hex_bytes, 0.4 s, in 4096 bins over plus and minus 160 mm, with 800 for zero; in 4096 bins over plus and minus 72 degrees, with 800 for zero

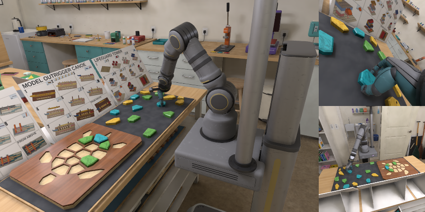R -13 563 1202, 0 100 0, -16 0 99, 23, tips 13 14 104, 13 61 105, 6 37 61. Base. Camera 589, -2 44 90, 100 4 0

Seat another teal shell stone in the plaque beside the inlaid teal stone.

7FF7FC7B9800800800E8B80A81E7F18097E37F88008017E1800800800
